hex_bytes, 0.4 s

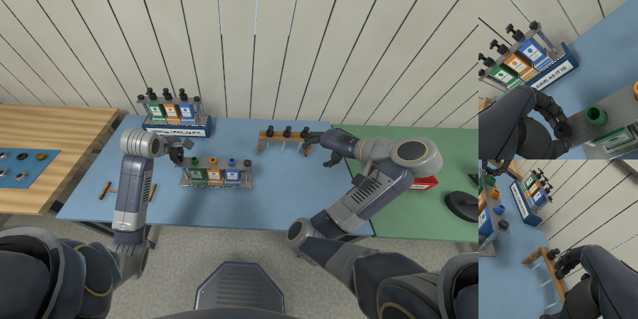R 250 434 351, -9 94 33, -64 -31 70, 70, tips 15 4 124, 24 89 125, 6 89 126, -10 40 66, -21 39 60. L -229 515 398, 0 100 1, 5 1 -100, 18, tips 15 -29 124, 23 -63 126, 6 -61 124, -10 -43 56, -22 -42 51. Base. Camera 662, 0 80 60, 100 0 0

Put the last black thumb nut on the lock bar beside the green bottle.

8008008008008008004498008008008008008008008008008008008008008008007FF80182F800800800F0F7D895887581473F83E80777F83D800800800800800800800800800
